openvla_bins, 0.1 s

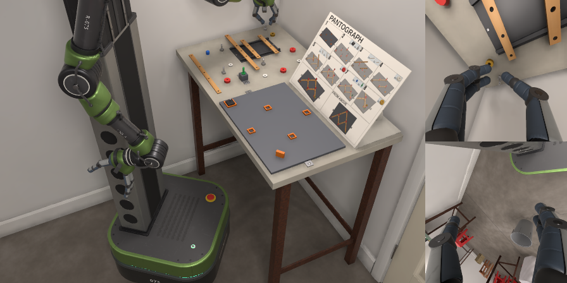R -351 135 1553, -50 61 62, 82 55 13, 126, tips 0 -75 146, 12 74 147, -12 74 147. L 235 -527 1976, 20 59 78, -97 1 24, 17, tips 0 18 146, 12 -17 147, -12 -17 146. Base. Camera 1869, -4 -73 -69

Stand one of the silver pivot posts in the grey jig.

128 128 128 128 128 128 255 128 128 128 128 128 128 128 128 128 129 124 140 130 124 124 35 128 128 128 128 128 128 128 128 128 128 128 128
